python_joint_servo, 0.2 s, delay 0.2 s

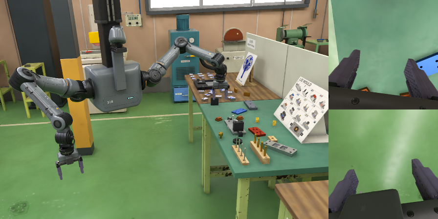R joints -36 127 8 124 -46 7 142, 363 -394 782, 0 0 -100, 0 -100 0, 94. L joints 30 129 -58 99 -64 30 47, 178 705 921, 0 0 -100, 50 87 0, 76. Torso joints 269. Base. Camera 1660 -510 1574, -83 43 -36, 47 88 -4
right.servo_j([-0.635, 2.210, 0.133, 2.171, -0.809, 0.114, 2.471])
right.gripper.move(0.094)
left.servo_j([0.528, 2.256, -1.006, 1.724, -1.124, 0.521, 0.827])
left.gripper.move(0.076)
torso.move(0.269)
base.move(0.000, 0.000, 0.000)

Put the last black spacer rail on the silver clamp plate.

right.servo_j([-0.636, 2.212, 0.134, 2.170, -0.809, 0.114, 2.472])
left.servo_j([0.613, 2.349, -1.256, 1.669, -1.031, 0.564, 0.618])
